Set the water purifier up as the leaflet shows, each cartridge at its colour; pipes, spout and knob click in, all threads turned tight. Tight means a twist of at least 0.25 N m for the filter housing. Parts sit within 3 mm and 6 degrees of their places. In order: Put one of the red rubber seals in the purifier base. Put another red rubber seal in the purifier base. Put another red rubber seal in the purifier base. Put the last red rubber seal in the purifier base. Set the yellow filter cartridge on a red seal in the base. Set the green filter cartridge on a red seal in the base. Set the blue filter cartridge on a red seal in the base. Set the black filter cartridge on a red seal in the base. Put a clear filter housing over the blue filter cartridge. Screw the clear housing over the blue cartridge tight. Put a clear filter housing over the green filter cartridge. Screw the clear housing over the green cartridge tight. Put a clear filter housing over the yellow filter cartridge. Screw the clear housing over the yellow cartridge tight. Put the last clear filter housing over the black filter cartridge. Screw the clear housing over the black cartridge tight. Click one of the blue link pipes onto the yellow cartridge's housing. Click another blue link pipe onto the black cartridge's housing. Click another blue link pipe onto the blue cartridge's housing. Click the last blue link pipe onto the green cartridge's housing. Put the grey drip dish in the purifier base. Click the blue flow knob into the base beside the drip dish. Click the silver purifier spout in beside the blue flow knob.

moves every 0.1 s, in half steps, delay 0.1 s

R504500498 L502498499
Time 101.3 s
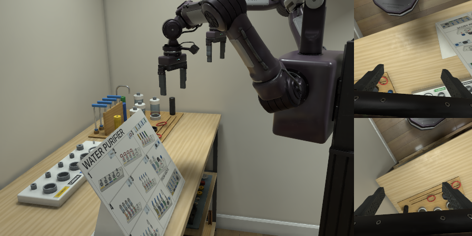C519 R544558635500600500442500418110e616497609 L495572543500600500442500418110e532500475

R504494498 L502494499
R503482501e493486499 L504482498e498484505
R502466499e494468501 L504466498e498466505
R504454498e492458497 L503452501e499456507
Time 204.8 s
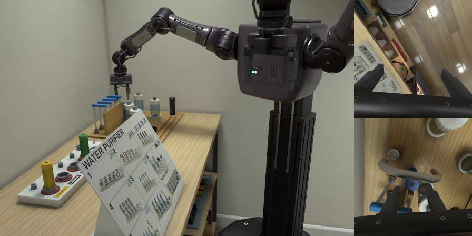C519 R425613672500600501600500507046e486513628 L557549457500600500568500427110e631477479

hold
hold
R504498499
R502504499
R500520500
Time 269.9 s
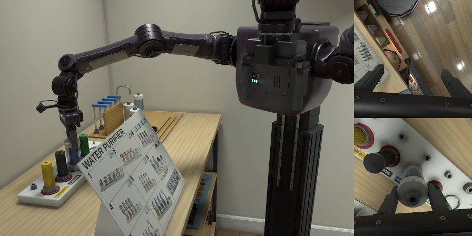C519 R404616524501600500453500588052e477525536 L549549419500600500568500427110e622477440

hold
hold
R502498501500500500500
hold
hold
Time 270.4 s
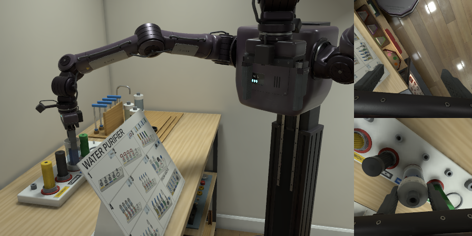C519 R404616524501600501456500590052e477525536 L549549419500600500568500427110e622477440

hold
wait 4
R502498501500500500513
hold
hold
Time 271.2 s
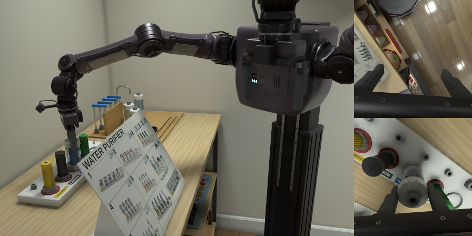C519 R404616524501600501456500590052e477525536 L549549419500600500568500427110e622477440

hold
hold
R504484501499502502500
R504462499499504502500
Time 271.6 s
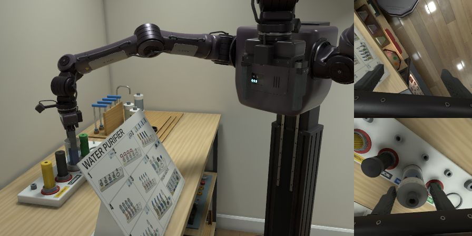C519 R403616525501600500457500590065e477525537 L548549419500600500568500427110e622477440

R504438501
R505424511
R511428536
R521446569
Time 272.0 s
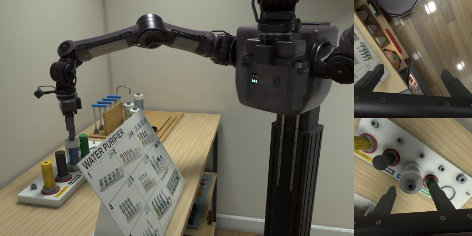C519 R404600528500600500458500591065e480515537 L549549419500600500568500427110e623477440

R528466590500502500500
R529482600
R528492604
R529498606500500500503
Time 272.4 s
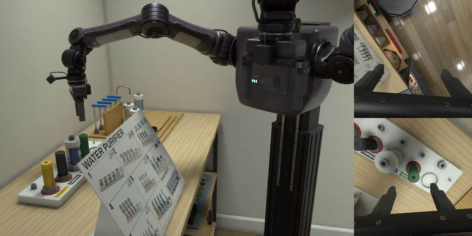C519 R409595549499600500459500591065e483509536 L549549419500600500568500427110e622477440

R528500604
R528500604502502499500
R528500604e491486538
R528500604e489482547
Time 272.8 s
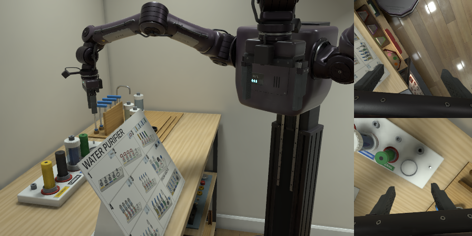C519 R415596572500600500460500592068e481507541 L548549419500600500568500427110e622478440

R530500604500502500500e484496545
R528500604
R528500604
R528500604
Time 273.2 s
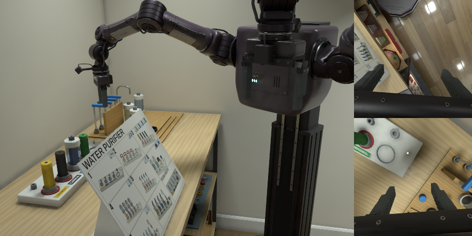C519 R420596593500600500460500592068e479506549 L549549419500600500568500427110e622477440

R528500604500502500500
R527498602e492500569
R528498604e498494576
R530498604500502500500e498504576
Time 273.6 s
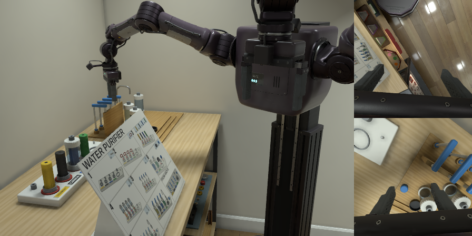C519 R425597616500600500461500592068e476507562 L548549419500600500568500427110e622477440

R530500604e500512575
R527502602
R527508602
R527516601
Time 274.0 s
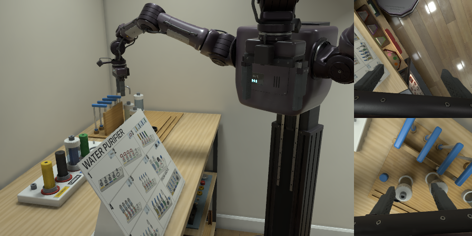C519 R431597639500600499462501593068e477509580 L549549419500600500568500427110e622478440

R525526587502502501500
R519538567
R510538541
R507532517500500500500
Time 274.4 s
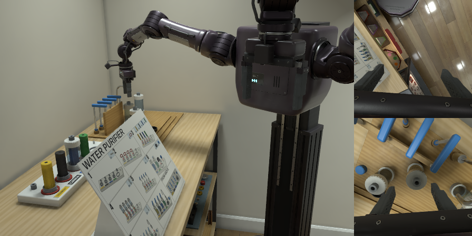C519 R435605657500600500463500593068e479515596 L549549419500600500568500427110e622478440

R503518503
hold
hold
R504500501
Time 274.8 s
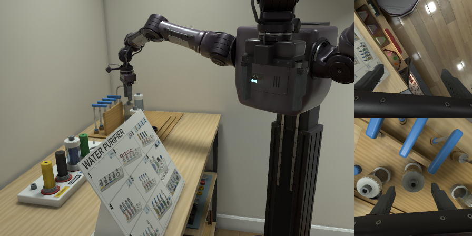C519 R435608658500600500463500593068e480519599 L548549419500600500568500427110e622478440

R502510501
R502520501
R502530501
R502538499
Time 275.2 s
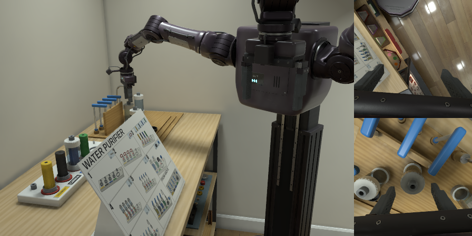C519 R435612658500600500463500593068e479520600 L549549419500600500568500427110e622478440

R504536499
R504530499
R502522499
R502514499
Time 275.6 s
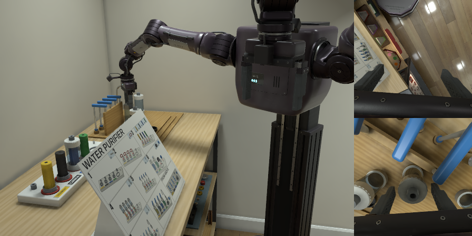C519 R435620658500600500463500593068e479525601 L548549419500600500568500427110e622478440

hold
hold
R502498499500500500460
R502498499500500500460
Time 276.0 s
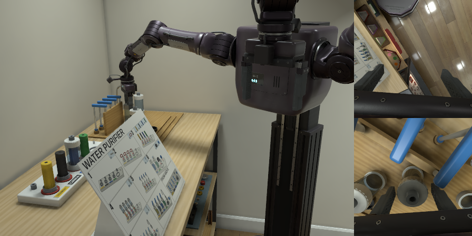C519 R435621658500600500463500593068e479525601 L549549419500600500568500427110e622478440

R504498501500500500460
hold
R504498499501500502460
R502498499501500502490
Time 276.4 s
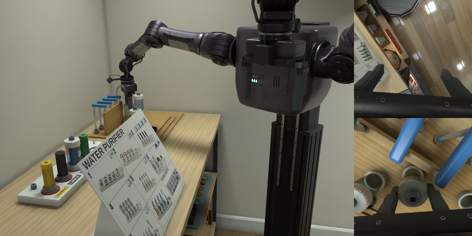C519 R435621658500600500463500593053e479525601 L549549419500600500568500427110e622478440

R502498499500500500490
R504498499500500500490
hold
hold
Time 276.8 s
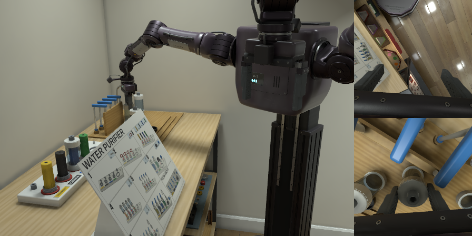C519 R435621658500600500463499593053e479525601 L548549419500600500568500427110e622478440

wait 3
R502498499
hold
hold
R502476499
R501450498
R502422493500498500500
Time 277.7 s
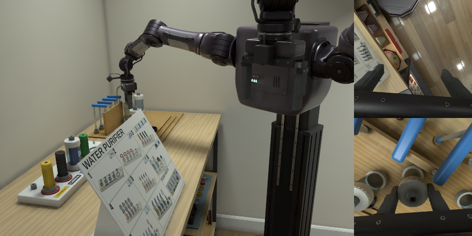C519 R435616658500600500463500593053e479522600 L548549419500600500568500427110e622478440

R504404484500496500500
R506398471500492500500e506440471
R505402456499486498500e510430459
R504416438499478498500e510432445
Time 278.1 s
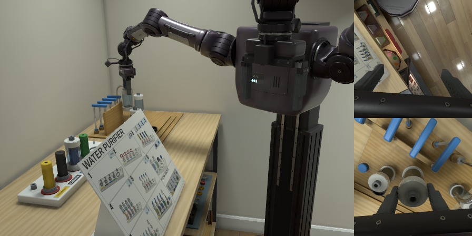C519 R435598653500600500458500591053e479513595 L549549419500600500568500427110e622478440

R503432422500474500500e507442427
R503452407500470500500e506452417
R500468398499466498500e505466413
R495482395499464498500e503482413
